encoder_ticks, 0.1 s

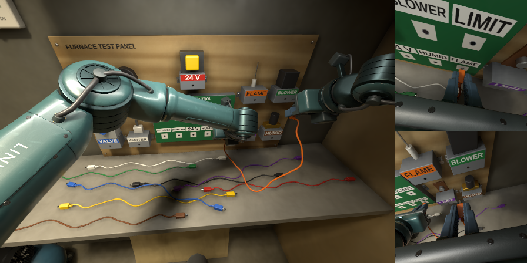R joints 126 68 -113 122 -110 60 -124, 516 -271 259, 73 8 -67, 9 -100 -3, 12. L joints 105 -12 -119 70 -113 66 -82, 591 -96 126, 71 8 -70, 9 -100 -2, 12. Torso joints 384. Base. Head 0 35. Camera 115 0 479, 82 0 -58, 0 -100 0
3481,2820,760,3430,793,2734,641,12,3248,1912,694,2842,767,2798,1118,12,384,0,0,2048,2048,2451

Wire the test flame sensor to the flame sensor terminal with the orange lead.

3478,2817,759,3425,793,2731,639,0,3232,1906,689,2794,765,2779,1087,0,384,0,0,2048,2048,2451
